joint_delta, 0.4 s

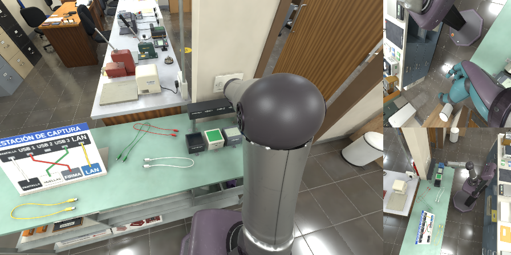R joints -33 24 -26 100 -26 86 -88, 400 -82 1214, -7 -97 -24, -45 25 -86, 30, tips 15 14 125, 15 76 126, 6 43 74, -10 40 66, -21 39 60. Torso joints 804. Base. Camera 17 167 1685, 63 10 -77, 16 -99 0

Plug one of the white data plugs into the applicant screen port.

R401467536539606343774486t500507499i500489499m500500500r500500500l500500500
